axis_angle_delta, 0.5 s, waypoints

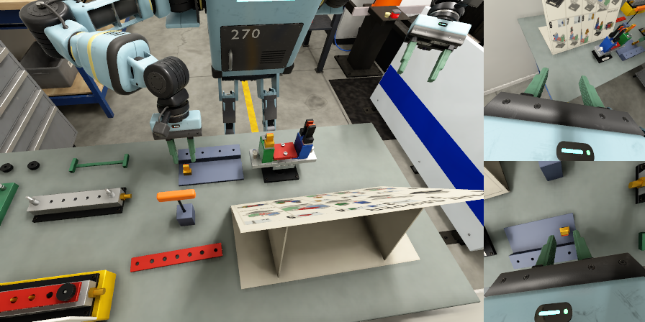R 492 -261 69, 30 0 -95, 2 -100 1, 34. L 409 338 227, 64 -43 -63, -56 -83 -1, 60. Base. Camera 858 -165 566, -56 9 -82, 12 99 2

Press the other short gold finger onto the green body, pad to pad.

right position: 0.3 0.0 -1.3; rotation: 0.13 0.77 -0.62 0.8
left position: 0.0 0.0 0.0; rotation: -0.22 0.33 -0.92 0.1
base: 0.0 0.0 0.0
